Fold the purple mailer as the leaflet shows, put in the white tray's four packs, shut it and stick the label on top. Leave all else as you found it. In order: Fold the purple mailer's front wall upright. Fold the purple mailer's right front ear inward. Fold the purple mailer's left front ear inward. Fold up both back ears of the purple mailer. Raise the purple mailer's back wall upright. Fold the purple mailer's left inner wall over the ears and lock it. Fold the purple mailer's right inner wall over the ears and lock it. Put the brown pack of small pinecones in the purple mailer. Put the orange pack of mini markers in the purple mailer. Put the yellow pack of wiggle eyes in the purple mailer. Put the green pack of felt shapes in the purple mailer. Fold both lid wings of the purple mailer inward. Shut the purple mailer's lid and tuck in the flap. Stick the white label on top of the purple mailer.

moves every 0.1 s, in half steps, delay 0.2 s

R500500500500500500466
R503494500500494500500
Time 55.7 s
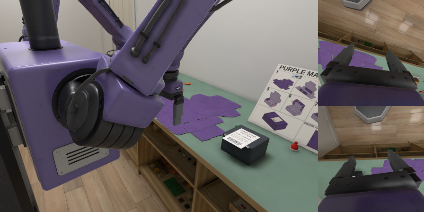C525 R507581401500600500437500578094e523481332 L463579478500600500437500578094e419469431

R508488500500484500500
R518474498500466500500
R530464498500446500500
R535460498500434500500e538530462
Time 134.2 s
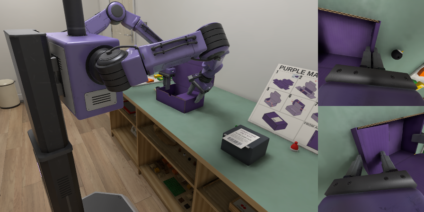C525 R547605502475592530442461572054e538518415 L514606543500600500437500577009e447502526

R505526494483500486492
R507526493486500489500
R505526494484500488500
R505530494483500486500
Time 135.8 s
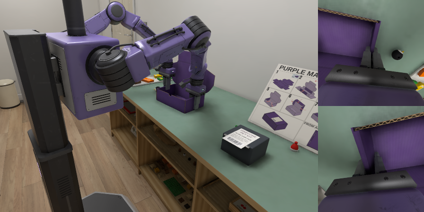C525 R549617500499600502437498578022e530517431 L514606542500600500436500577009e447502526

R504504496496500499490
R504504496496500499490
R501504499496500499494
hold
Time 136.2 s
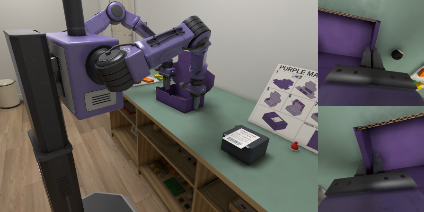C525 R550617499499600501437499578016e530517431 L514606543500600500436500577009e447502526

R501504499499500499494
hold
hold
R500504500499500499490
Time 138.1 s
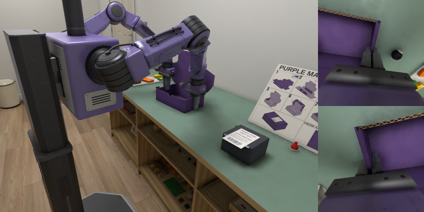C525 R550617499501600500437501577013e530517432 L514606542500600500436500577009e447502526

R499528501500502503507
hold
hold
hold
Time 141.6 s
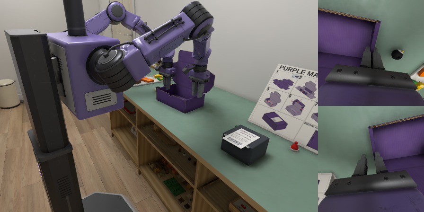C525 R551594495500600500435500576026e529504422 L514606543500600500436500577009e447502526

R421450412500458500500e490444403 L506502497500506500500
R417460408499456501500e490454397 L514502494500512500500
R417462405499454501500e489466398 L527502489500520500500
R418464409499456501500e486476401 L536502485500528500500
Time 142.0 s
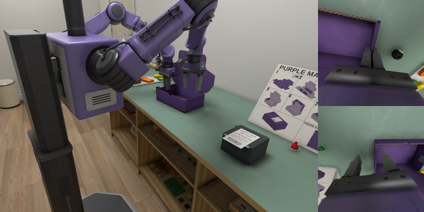C525 R538583481500600501420500560060e527493405 L515606542500600500439500579009e448503526

R431470421499464501500e486484416 L542502482500534500500
R447478442497472500500e488492440 L546502477500536500500
R471488467 L547502476500536500500
L550502476500536500500
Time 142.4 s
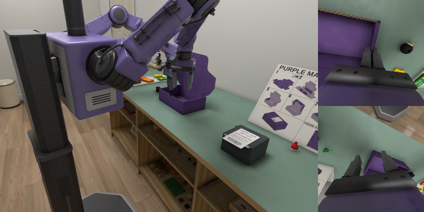C525 R526577467500600501408500540060e524490390 L522606539500600500454500589009e451508526

R496500496499498501500 L549502475500536500500
L546502475500532500500
L535502478500526500500
L526502484500518497500
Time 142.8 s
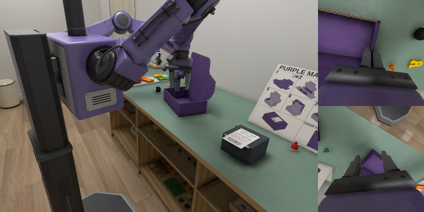C525 R524577465500600500407500537060e524490388 L530606535499600500475500597009e456514523

L515502490500510497500
L507502496500504497526
hold
hold
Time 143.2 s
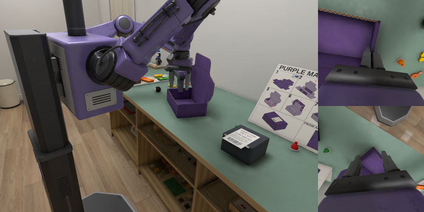C525 R524577465500600500407500537060e524490388 L533606533500600500483500599023e457517522

L500498503500500500500
R500500500
hold
L500500500
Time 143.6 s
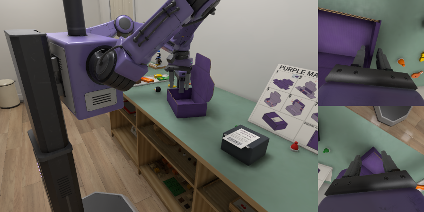C525 R524577465500600500407500537060e524490388 L534606533500600500483500599035e457517522

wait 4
R499500499 L499498499
L498498496
hold
hold
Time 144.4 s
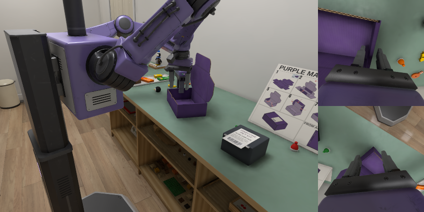C525 R524577465500600500407500537060e524490388 L533606533500600500483500599035e457517522

hold
L500484500
L499464501
L494430503500498500500
L482410505501496499500
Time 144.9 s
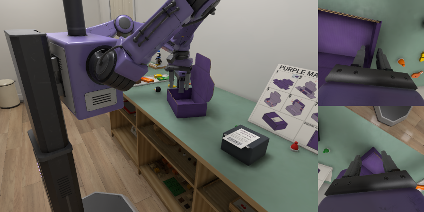C525 R524577465500600500407500537060e524490388 L533604532500600500483500599035e457515522

L451414514501488499500
L419434522501480499535
L395458530500474497500e414406527
L385472535500472497500e409414524
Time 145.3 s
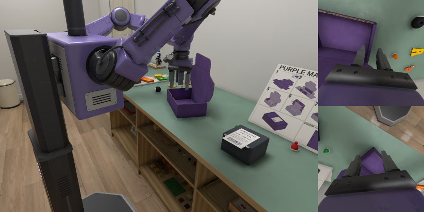C525 R524577465500600500407500537060e524490388 L529590534501600501479499598035e449502523

L381478536500470497500e407424520
L379480535501470499500e408432510
L381480533501470499500
L381480533501470499500
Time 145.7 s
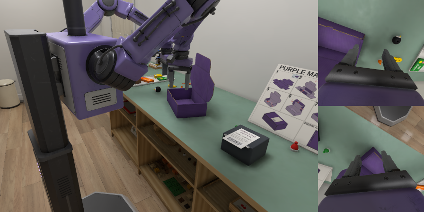C525 R524577465500600500407500537060e524490388 L509585540503600502462500593070e432487526

L382480535500470497500
L386482533501470499500
L407486528501476499500
L433490519500482500500
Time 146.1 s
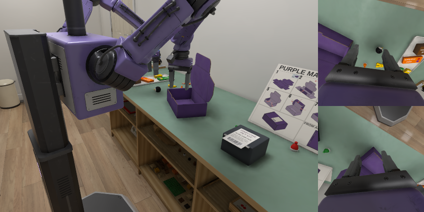C525 R524577465500600500407500537060e524490388 L488581545505600503446500584070e416478525

L465494511
R500500500 L485498505
hold
hold
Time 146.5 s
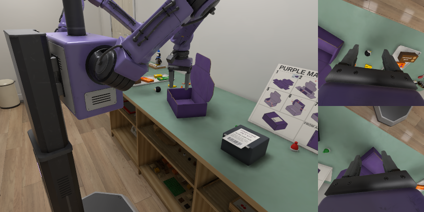C525 R524577465500600500407500537060e524490388 L477579548506600504438501578070e409475524

L500500500
hold
B500500504
B500500511
B500500520
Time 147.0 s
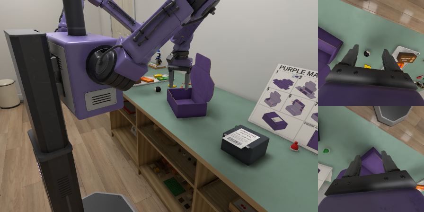C525 R524577465500600500407500536060e524490388 L476579549505600504438500578070e409476524

B500500529
B500500537
R499500501 L499500501 B500500544
L497500500 B500500551
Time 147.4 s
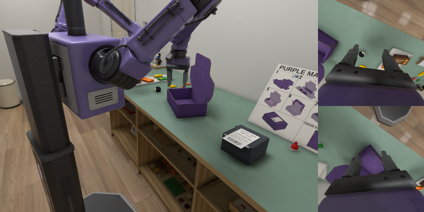C525 R521577473500600500404500529060e527490396 L467579553505600504432500573070e402476523

R499500501 L497500500 B500500557
B500500563
B500500568
R499498501 L499500501 B500500574
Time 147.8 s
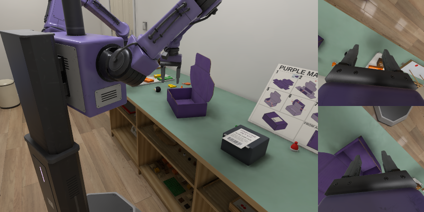C525 R513577490500600500401500513060e532490415 L446579559504600505421500561070e387475519

B500500578
B500500581
L499500499 B500500582
B500500584
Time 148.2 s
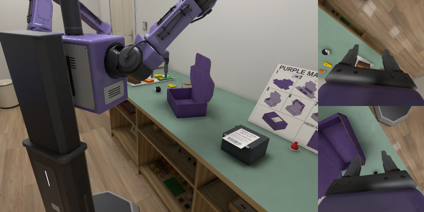C525 R497577509500600500400500490060e533489440 L417579562503600506409500541070e368476509

B501500585
B501500586
B500500585
B500500583
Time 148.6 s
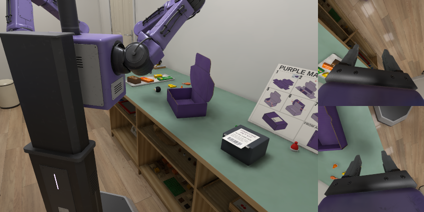C525 R476577526500600500406500466060e527489468 L385579557502600506402500518070e351475494

B500500580
B500500577
B500500573
B500500568
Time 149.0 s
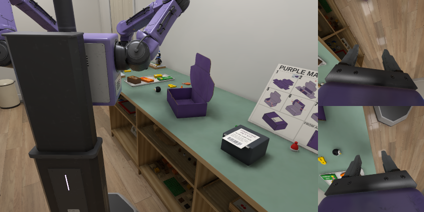C525 R452577537500600500417500445060e515489493 L356579545500600506400500494070e338475476

B500500562
B500500556
B500500549
B500500543
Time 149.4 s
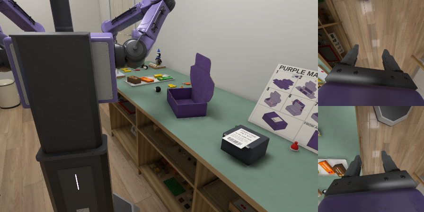C525 R432577541500600500429500430060e502489510 L336579532499600506403500475070e331475460

R503500500 L501500501 B501500535
B501500527
B500500518
B500500510
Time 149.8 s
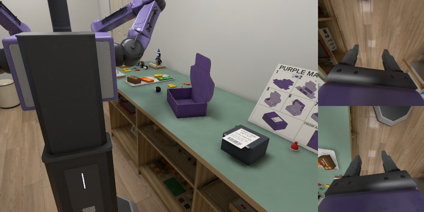C525 R420577542500600500436500423060e494489518 L326579522498600506406500465070e329476451

R503500500 L503498500 B503500503
B512500500
L502500504 B526500500
B541500501
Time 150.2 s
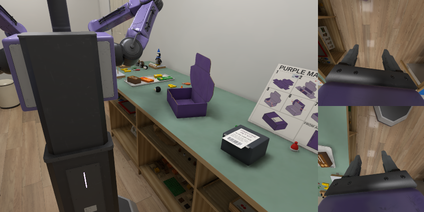C525 R418576543500600500438500422060e492490521 L324579522498600507407500463070e328475451

B552500501
B559500501
B561500501
B560500501
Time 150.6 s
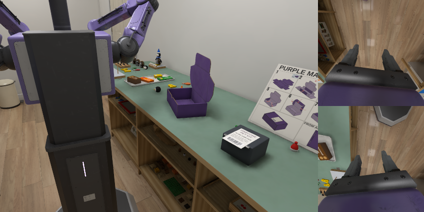C525 R410577563500600500438500422060e484490540 L317579542498600506407500463070e320476470

B554500501
B544500501
B531500500
B516500500
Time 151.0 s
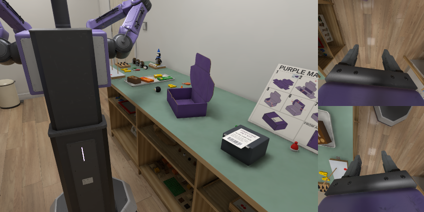C525 R401577585500600500438500422060e476490562 L308580563498600506407500463070e312476491

B505500498
B499500493
B499500486
B500500480
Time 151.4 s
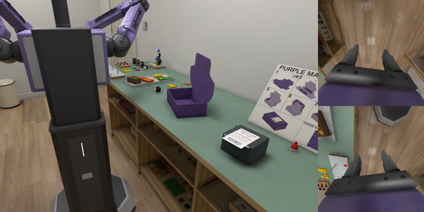C525 R401577588500600500438500422060e475490565 L307579567498600506407500463070e311476495

B500500474
B500500468
R503498497 B500500462
L503498497 B500500456
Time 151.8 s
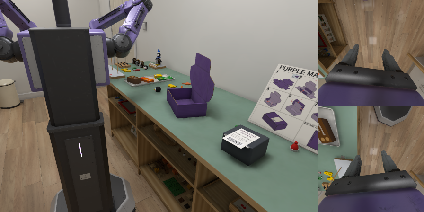C525 R408577588500600500432500426060e481490560 L313579574499600506405500470070e312476502

B500500451
L503500503 B500500446
B500500441
B500500436
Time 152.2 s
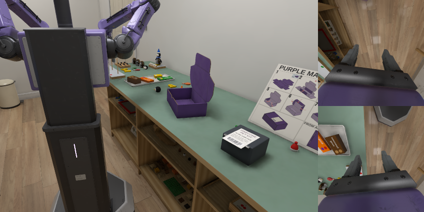C525 R424577585500600500423500437060e492490548 L328579585499600506401500484070e316476514

R501500499 B500500432
B500500429
B500500425
B500500422
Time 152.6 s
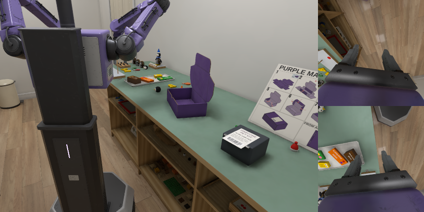C525 R445577579500600500412500453060e504490528 L351579597501600506400500504070e325476530

R501500499 B500500419
B500500417
B500500415
B500500413
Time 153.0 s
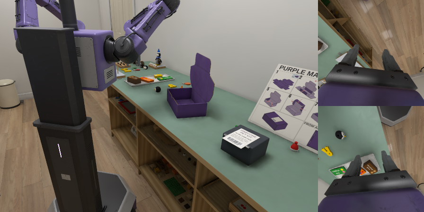C525 R467577566500600500403500475060e513490503 L380579606502600506404500527070e340476547

B500500412
B500500412
B500500413
B500500413
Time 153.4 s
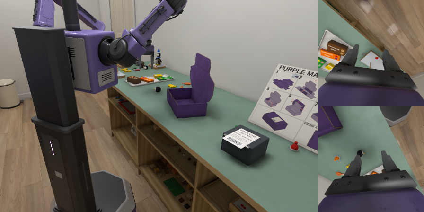C525 R488577546500600500400500501060e515490474 L414579607503600505414500551070e359476560

L500500500 B500500414
B500500415
B500500417
B500500419
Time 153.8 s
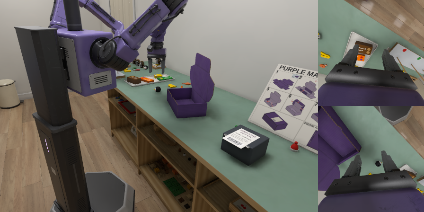C525 R502577522500600500403500526060e510490445 L446579600505600504429500571070e381476568

B500500423
B500500426
B500500430
B500500434
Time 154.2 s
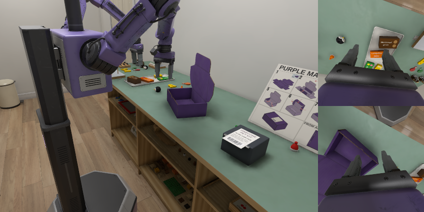C525 R509577498500600500412500547060e500490421 L473579587506600503448500585070e403476571

B500500438
B500500443
B500500448
B500500453
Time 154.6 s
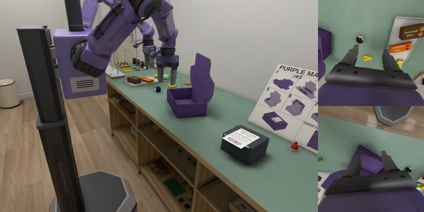C525 R511577478500600500422500563060e488490404 L491579572506600502464500593070e420476569

R500500503 L499500501 B500499459
B500499465
B500499471
L499500501 B500499477
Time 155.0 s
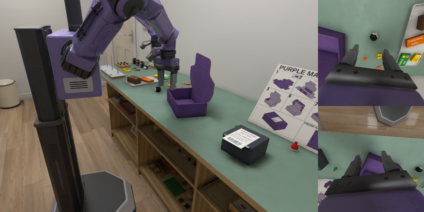C525 R510577464500600500431500572060e478490394 L502579560506600501476500597070e431476566

B500499483
R500498503 L497500503 B499499489
hold
hold
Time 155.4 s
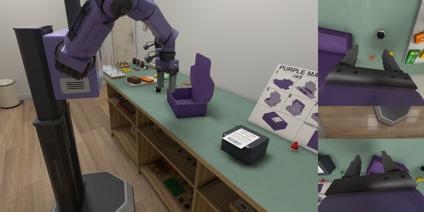C525 R509577458500600500435500576060e473490390 L506579554506600501482500598070e435476564

hold
hold
hold
hold
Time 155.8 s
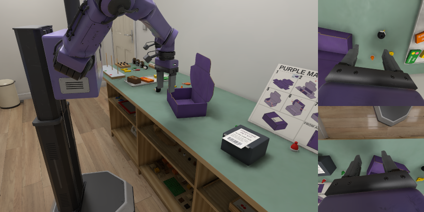C525 R509577458500600500435500576060e473489390 L506579554506600501482500598070e435476564

R499500499
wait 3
L516508501500510500500 B500500500
L534518502501520501500
L560536510500540503500
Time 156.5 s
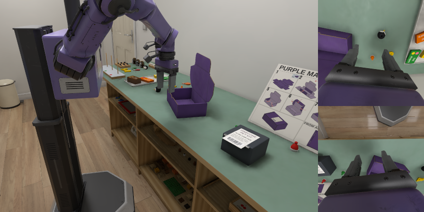C525 R509577458500600500435500576060e473489390 L506579554506600501482500598070e436476564

L570548519502554504505
L534548543502558504500
L482540568501552501500
L433528583501542501500
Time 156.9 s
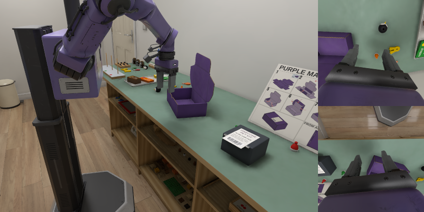C525 R509577458500600500435500576060e473489390 L516586556504600500507500600075e446484570

L411520586500532500500e429504573
L403516585501528501500e417504570
L402516584501526501500
L403518582502526504500
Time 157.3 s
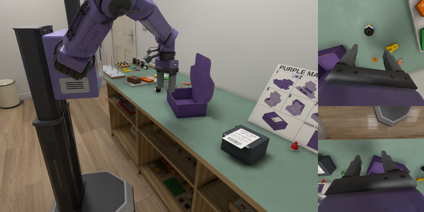C525 R509577458500600500435500576060e473490390 L505591571504600499532499595075e435486583

L403518582502526504500
L405518581502526504500e415508535
L406518576500526503500e451470479
L406516576500526503500e491442434
